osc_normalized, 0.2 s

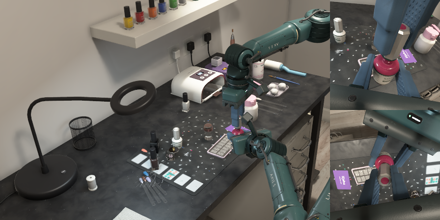R 446 146 171, 1 0 -100, -11 99 0, 19. L 451 142 115, 81 -49 -33, -51 -86 1, 34. Camera -98 1028 824, 60 -62 -50, -75 -65 -8

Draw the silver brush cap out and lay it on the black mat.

[0.006, -0.002, 0.046, 0.000, 0.000, 0.000, 0.99, 0.000, 0.000, 0.000, 0.000, 0.000, 0.000, 1.00]
